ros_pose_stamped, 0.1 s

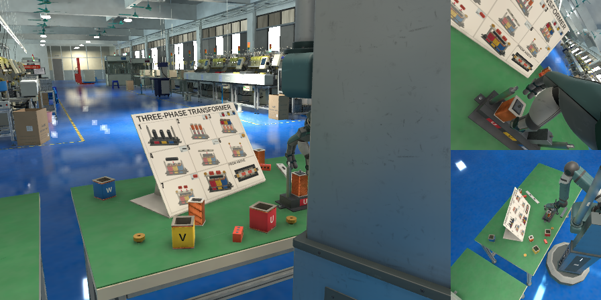R 246 368 113, 10 -2 -99, 35 94 2, 60, tips 14 9 125, 21 84 126, 4 84 126. Base. Camera -671 -188 416, 71 67 -23, 68 -73 -1
pose: {position: {x: 0.2455, y: 0.3677, z: 0.1131}, orientation: {x: 0.176, y: 0.983, z: -0.001, w: 0.053}}
gripper: {position: 0.0601}
thumb: {thumb_x: 0.0144, thumb_y: 0.0088, thumb_z: 0.1247}
index: {index_x: 0.0207, index_y: 0.0839, index_z: 0.1258}
middle: {middle_x: 0.0038, middle_y: 0.0838, middle_z: 0.1257}
base: {forward: 0.0000, left: 0.0000, turn_left: 0.000}

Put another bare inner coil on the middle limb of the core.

pose: {position: {x: 0.2721, y: 0.3591, z: 0.1504}, orientation: {x: 0.180, y: 0.981, z: -0.005, w: 0.074}}
gripper: {position: 0.0647}
thumb: {thumb_x: 0.0154, thumb_y: 0.0067, thumb_z: 0.1247}
index: {index_x: 0.0207, index_y: 0.0874, index_z: 0.1256}
middle: {middle_x: 0.0038, middle_y: 0.0869, middle_z: 0.1256}
base: {forward: 0.0002, left: 0.0000, turn_left: 0.000}
